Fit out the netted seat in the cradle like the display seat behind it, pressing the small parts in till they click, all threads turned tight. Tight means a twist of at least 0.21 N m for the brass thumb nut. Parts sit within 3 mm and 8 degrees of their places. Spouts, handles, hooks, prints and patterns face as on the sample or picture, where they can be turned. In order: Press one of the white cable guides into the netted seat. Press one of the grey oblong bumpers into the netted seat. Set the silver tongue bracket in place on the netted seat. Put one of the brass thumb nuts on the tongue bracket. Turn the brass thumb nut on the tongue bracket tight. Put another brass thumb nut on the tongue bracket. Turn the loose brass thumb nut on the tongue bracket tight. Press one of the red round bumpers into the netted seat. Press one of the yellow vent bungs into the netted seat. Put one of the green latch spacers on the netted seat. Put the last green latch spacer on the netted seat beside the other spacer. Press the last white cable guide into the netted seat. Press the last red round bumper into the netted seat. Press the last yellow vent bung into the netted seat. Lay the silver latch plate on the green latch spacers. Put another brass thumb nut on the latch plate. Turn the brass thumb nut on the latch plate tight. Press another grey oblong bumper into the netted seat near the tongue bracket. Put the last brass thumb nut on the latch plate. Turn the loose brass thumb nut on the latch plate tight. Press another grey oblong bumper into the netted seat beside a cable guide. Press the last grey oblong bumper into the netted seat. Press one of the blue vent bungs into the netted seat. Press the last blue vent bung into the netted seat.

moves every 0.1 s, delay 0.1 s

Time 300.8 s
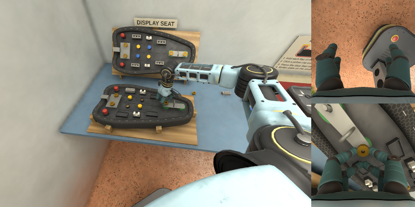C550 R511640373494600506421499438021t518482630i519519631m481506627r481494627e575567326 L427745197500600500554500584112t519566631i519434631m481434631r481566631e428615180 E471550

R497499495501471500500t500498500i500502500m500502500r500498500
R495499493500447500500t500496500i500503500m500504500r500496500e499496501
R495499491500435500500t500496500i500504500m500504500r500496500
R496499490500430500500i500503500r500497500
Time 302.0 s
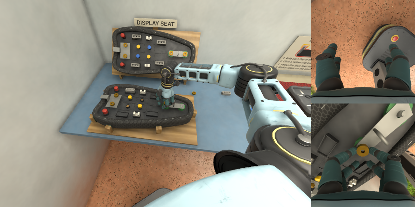C550 R510640367493600495552499415021t518481630i519518630m481509627r481491628e575567327 L427745197500600500554500584112t519566631i519434631m481434631r481566631e428615180 E471550

R498499508501565500500t500528485i500458471m500469477r500532477
R500498509501570500500t500526488i500462477m500476485r500524484
R502498509501572500500t500522491i500466481m500480489r500520488
R504498509500573500500t500520492i500469484m500483491r500518490
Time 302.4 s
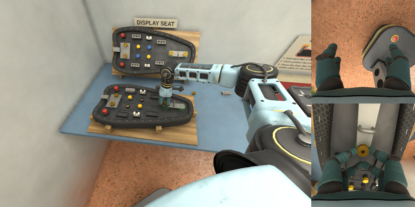C550 R510640370492600501490500400020t518482630i519518630m481504626r481495626e575566327 L427745197500600500554500584112t519566631i519434631m481434631r481566631e428615180 E471550

R505499508500570500500t500518493i500471486m500486492r500515492
R506499506500564500500t501516494i500475489m500489494r500512494
R505498504500550500500t501513496i500479491m500492496r500509496
R504498502501531500500t500511497i500481493m500495498r500506497
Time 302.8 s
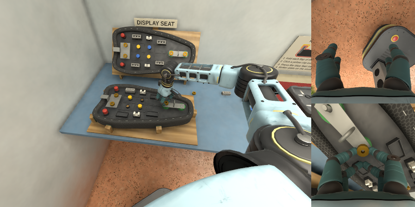C550 R511640373495600506420500440021t519481630i519518630m481505626r481494627e575567326 L427745197500600500554500584112t519566631i519434631m481434631r481566631e428615180 E471550

R502499500t500510497i500483494m500497499r500505498
Rt500509497i500486495m500499499r500502499
Rt500506498i500488496m500501500r500499500
Rt500505499i500491497m500503501r500497501
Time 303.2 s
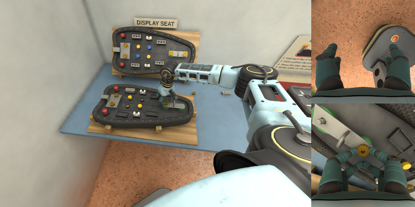C550 R512640373496600508413500451021t518481630i519518631m481506627r481493627e575567327 L427745197500600500554500584112t519566631i519434631m481434631r481566631e428615180 E471550

R500499499500497500500t500503499i500494498r500498501
R498499498500483500500t500501499i500498499m500500501r500501500
R497499496500466500500t500499500i500501500m500500499r500501500e498496502
R495499494500448500500t500497500i500503500m500502500r500498500
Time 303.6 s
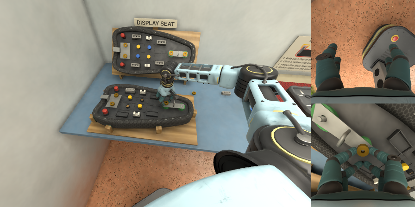C550 R511640373495600507422500438024t518480630i519520631m481508628r481492628e575567327 L427745197500600500554500584112t519566631i519434631m481434631r481566631e428615180 E471550

R495499492500437500500t500495500i500505500m500504500r500495500
R496499490500431500500t500494500i500506500m500512502r500488502
R498499489500429500500t500498500m500513502r500488502
R500499488500428500500i500501500m500512502r500489502
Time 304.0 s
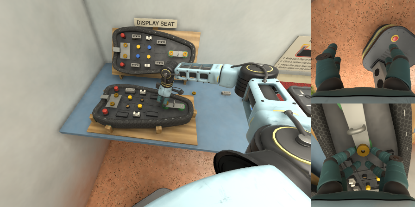C550 R509640370492600502483500401035t518474631i519525631m481517629r481483629e575566327 L427745197500600500554500584112t519566631i519434631m481434631r481566631e428615180 E471550

R502500489500428500500t500504501i500495500m500501502r500499502
R503500490500433500500i500495500m500498501
R503500492500444500500t500504500i500495500m500497501
R501499496500477500500i500498500m500501500r500501500
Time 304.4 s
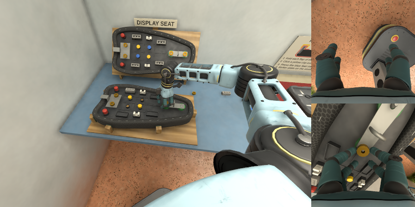C550 R510640367493600495555500417027t518478631i519521631m481519631r481481631e575567327 L427745197500600500554500584112t519566631i519434631m481434631r481566631e428615180 E471550

R499499501500512500500t500510497i500487496m500487496r500513495
R498499505500543500500t500519493i500472488m500473488r500528487e499498501
R498499507500560500500t500526487i500462478m500463478r500537477
R499499509500568500500t500522490i500467482m500477486r500523486
